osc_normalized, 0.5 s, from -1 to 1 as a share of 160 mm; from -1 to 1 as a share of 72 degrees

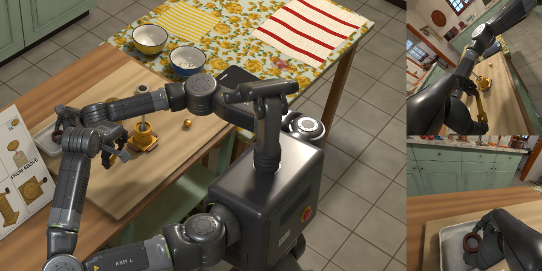R 703 65 39, 29 37 -88, 80 -60 1, 28, tips 14 17 124, 14 75 126, 6 45 63, -10 43 56, -22 42 51. L 403 137 240, 6 -20 -98, -29 93 -21, 68, tips 15 -6 124, 24 -94 125, 6 -85 125, -10 -43 56, -22 -42 51. Base. Camera -418 1008 1571, 37 -58 -72, -78 -61 9

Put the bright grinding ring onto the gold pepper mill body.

[-0.009, -0.046, 0.497, -0.001, 0.002, 0.003, 0.22, 0.003, -0.031, 0.000, 0.004, 0.046, 0.000, 0.000, -0.006, 0.064, 0.001, -0.022, 0.038, 0.002, -0.009, 0.043, 0.000, 0.000, 0.000, 0.000, 0.000, 0.000, -0.11, 0.000, 0.000, 0.000, 0.000, 0.000, 0.000, 0.000, 0.000, 0.000, 0.000, 0.000, 0.000, 0.000, 0.000, 0.000, 0.000, 0.000, 0.000]
